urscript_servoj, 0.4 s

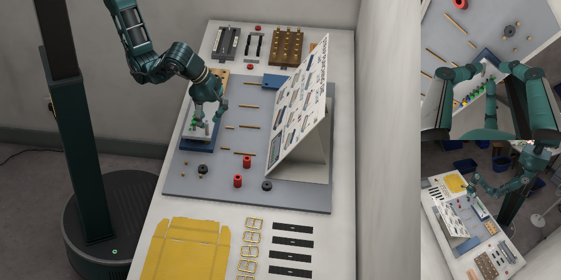R joints 76 28 107 36 -109 139, 248 -409 162, 0 0 -100, -97 26 0, 33, tips 0 -24 153, 21 12 153, -21 12 152. Torso joints 742. Base. Camera -193 -1729 1358, 24 70 -68, 94 -34 -2
servoj([1.3223, 0.4948, 1.8623, 0.6334, -1.8944, 2.4335])
rq_move(199)
set_thumb([0.000, -0.024, 0.153])
set_index([0.021, 0.012, 0.153])
set_middle([-0.021, 0.012, 0.152])
set_torso([0.742])
set_base([0.000, 0.000, 0.0000])

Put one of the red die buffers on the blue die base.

servoj([1.3007, 0.5647, 1.6293, 0.4898, -1.6589, 2.5084])
rq_move(198)
set_thumb([0.000, -0.025, 0.153])
set_index([0.021, 0.013, 0.153])
set_base([0.000, 0.000, 0.0001])
